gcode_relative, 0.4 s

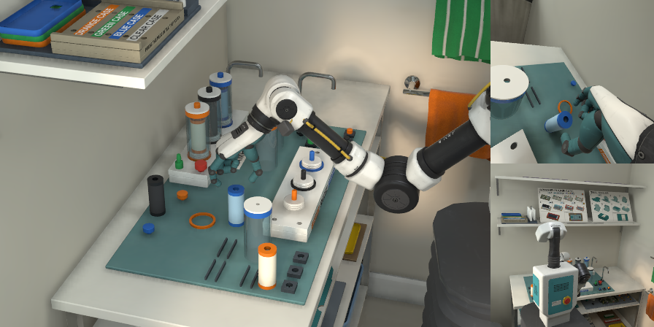R 576 -269 934, 2 0 -100, 94 34 2, 40, tips 15 9 116, 15 85 118, 7 43 74, -10 40 66, -21 40 59. Base. Camera 373 1238 1889, 10 -85 -51, -99 -11 -1

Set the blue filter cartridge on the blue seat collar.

G91 G1 X-1.1 Y-0.9 Z-0.7 A0.0 B0.0 C0.0 S39.7
